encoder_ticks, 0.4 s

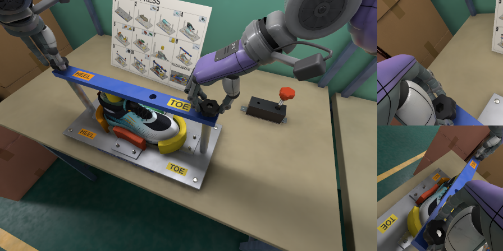R joints 135 50 -105 124 103 -46 -7, 407 -46 217, 0 -1 -100, 22 98 -1, 32, tips 15 24 124, 21 72 126, 4 70 125, -13 65 121. L joints 132 60 -104 103 60 -84 86, 563 341 220, 0 0 -100, -74 -67 0, 33, tips 15 -24 124, 21 -71 126, 4 -71 125, -12 -66 121. Torso joints 420. Base. Head 0 54. Camera 162 0 491, 58 0 -81, 0 -100 0
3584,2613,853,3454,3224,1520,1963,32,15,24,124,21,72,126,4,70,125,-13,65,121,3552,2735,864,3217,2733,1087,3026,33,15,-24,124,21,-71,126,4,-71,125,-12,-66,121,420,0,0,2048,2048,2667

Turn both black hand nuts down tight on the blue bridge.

3621,2582,840,3601,2815,1389,2747,17,20,64,106,20,44,116,5,55,120,-13,63,121,3557,2828,866,3223,2816,1308,2645,18,20,-64,107,20,-43,116,4,-57,121,-12,-64,121,421,0,0,2048,2049,2667
